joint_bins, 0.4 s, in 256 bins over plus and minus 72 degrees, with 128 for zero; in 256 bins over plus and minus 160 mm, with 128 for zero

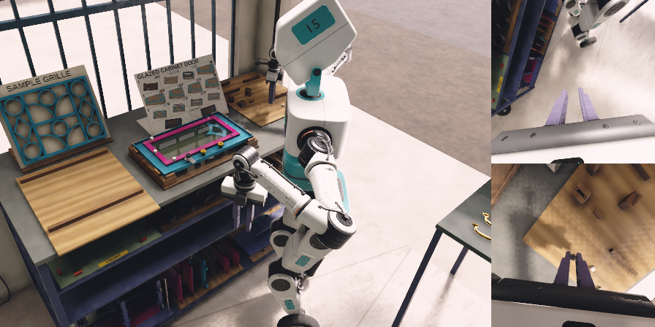R joints 77 123 -84 119 94 -82 8, 199 -554 73, 0 0 -100, -20 -98 0, 14. L joints 108 101 -85 130 103 -110 109, 260 419 168, 0 0 -100, -98 22 0, 27. Torso joints 368. Base. Camera 214 1334 1123, 4 -79 -61, -100 -9 4

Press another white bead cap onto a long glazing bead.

133 102 141 128 129 111 137 0 127 129 127 129 127 130 127 54 133 128 128 128
